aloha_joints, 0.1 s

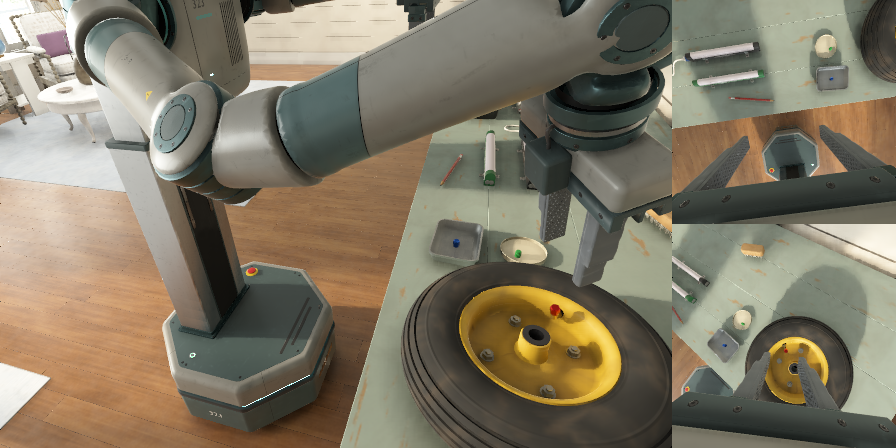R joints 73 38 -35 55 -111 104 160, 772 -432 191, 16 30 -94, 47 -86 -20, 50. L joints 93 13 -74 98 95 -106 86, 556 -15 253, 0 0 -100, 0 -100 0, 128. Torso joints 695. Camera 657 -816 469, -28 77 -57, 95 30 -7
[1.615, 0.227, -1.290, 1.704, 1.652, -1.853, 1.496, 1.00, 1.275, 0.670, -0.618, 0.965, -1.942, 1.816, 2.801, 0.39, 0.695]

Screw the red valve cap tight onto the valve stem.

done
